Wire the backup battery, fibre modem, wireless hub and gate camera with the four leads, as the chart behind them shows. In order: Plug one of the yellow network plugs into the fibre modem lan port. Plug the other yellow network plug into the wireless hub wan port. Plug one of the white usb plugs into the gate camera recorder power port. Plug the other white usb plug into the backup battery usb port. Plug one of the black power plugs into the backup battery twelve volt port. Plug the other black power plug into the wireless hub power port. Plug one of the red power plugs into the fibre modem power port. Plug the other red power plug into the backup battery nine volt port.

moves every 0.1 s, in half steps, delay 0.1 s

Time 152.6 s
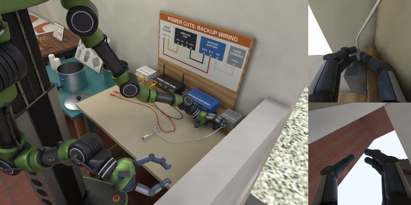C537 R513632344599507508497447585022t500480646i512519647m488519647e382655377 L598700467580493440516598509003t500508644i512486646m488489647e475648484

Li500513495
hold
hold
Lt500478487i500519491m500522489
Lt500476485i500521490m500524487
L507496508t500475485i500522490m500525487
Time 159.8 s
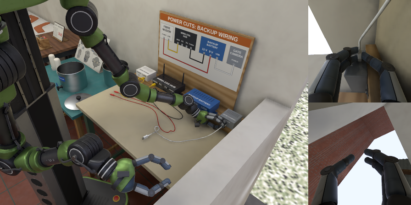C537 R513632343599507508497447585022t500480646i512519647m488519647e382656377 L599699467581494441515598510002t500510643i512491646m488492646e475648484

L514500519
hold
hold
hold
L506500511
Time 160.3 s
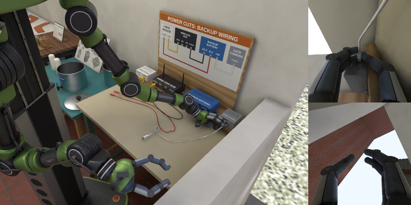C537 R512632343599507508497447585022t500480646i512519647m488519647e382656377 L599699467581494441515598510002t500510643i512490646m488492646e476648485

L500498506497500499500
L496498501
L494498500497502499500
L493498498
hold
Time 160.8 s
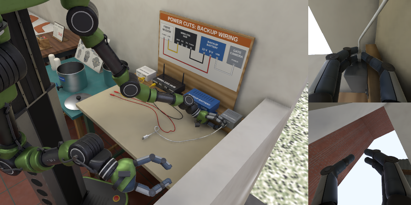C537 R514632344599508509497447585022t500480646i512519647m488519647e383656377 L599699467580493441515598510002t500510643i512490646m488492646e475648485

L493500498
L494500500
L494500502
L497500503
hold
hold
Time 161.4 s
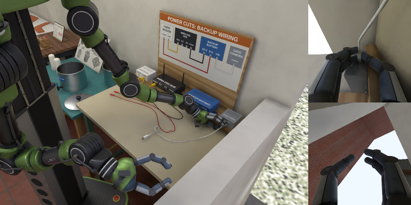C537 R513632344599508508497447585022t500480646i512519647m488519647e382655377 L599699467580493441515598509002t500510643i512490646m488492646e475648485

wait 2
L496498501t500480489i500519491m500520490
L496496501t500490495i500509495m500509495
Lt500503501i500497500m500496500
Lt500507502i500493500m500491500
L491496505t500508502i500493501m500490501
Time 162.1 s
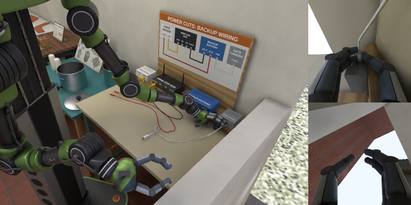C537 R513632344599508508497447585022t500480646i512519647m488519647e382655377 L599699467580493440515598509008t500513644i512487646m488489646e475648485

L484496509t500508502i500494501m500493501
L476496516t500507501i500497500m500497500
L470494518t500505501i500499500
L464482513i500501500m500501500
L460470506
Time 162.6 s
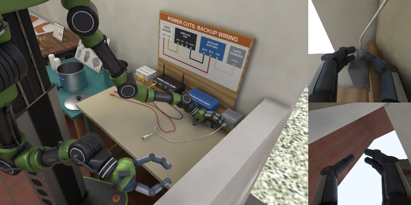C537 R513632344599508508497447585022t500480646i512519647m488519647e382655377 L595698470580493440515598509021t500521646i512482647m488482646e469651485

L459450496t500499500
L458436486t500497499
L460414479
L466398477
L472392479
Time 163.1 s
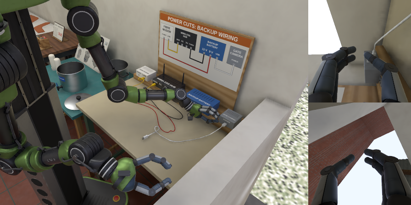C537 R513632344599508508497447585022t500480646i512519647m488519647e382655377 L587684468580493441515598509019t500519645i512483647m488483647e456655482

L480402483
L486432490
L492462494
hold
hold
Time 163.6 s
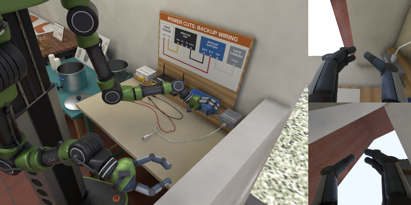C537 R513632344599508508497447585022t500480646i512519647m488519647e382656377 L585671466580493441515598509018t500519645i512483647m488483647e452656480

hold
hold
L476506484488498510500t500501500i500499500m500499500
L454516466475494521500
L425526442463490535500
L404532428455486544500i500499500
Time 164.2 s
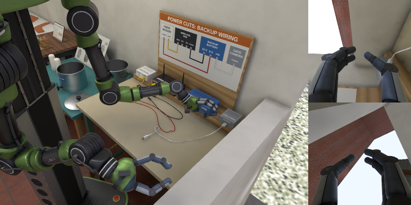C537 R513632344599508508497447585022t500480646i512519647m488519647e382655377 L579674461582494444506600498020t500519645i512483647m488483647e447657479

L390536417454482548500
L382538418456478552500
L378536426460476553500
L374534435464474551500
L372532446466472553500
